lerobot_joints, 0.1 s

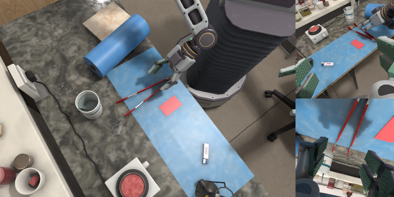R joints -36 133 18 136 -126 73 -49, 494 -366 100, 50 -51 -70, 71 71 -1, 72. L joints 52 38 -36 115 -92 68 -12, 548 7 287, 23 -83 -50, -95 -30 6, 112. Torso joints 214. Camera 859 -396 847, -34 0 -94, -19 98 7
{"right_j1.pos": -35.7, "right_j2.pos": 133.1, "right_j3.pos": 18.1, "right_j4.pos": 136.1, "right_j5.pos": -126.1, "right_j6.pos": 73.4, "right_j7.pos": -48.7, "right_grip.pos": 64, "left_j1.pos": 52.2, "left_j2.pos": 38.3, "left_j3.pos": -36.1, "left_j4.pos": 115.0, "left_j5.pos": -92.0, "left_j6.pos": 67.6, "left_j7.pos": -11.7, "left_grip.pos": 100, "t1.pos": 213.9}

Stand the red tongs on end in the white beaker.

{"right_j1.pos": -39.4, "right_j2.pos": 130.4, "right_j3.pos": 19.3, "right_j4.pos": 134.4, "right_j5.pos": -129.2, "right_j6.pos": 74.3, "right_j7.pos": -49.7, "right_grip.pos": 64, "left_j1.pos": 52.2, "left_j2.pos": 38.3, "left_j3.pos": -36.1, "left_j4.pos": 115.0, "left_j5.pos": -92.0, "left_j6.pos": 67.6, "left_j7.pos": -11.7, "left_grip.pos": 100, "t1.pos": 214.0}
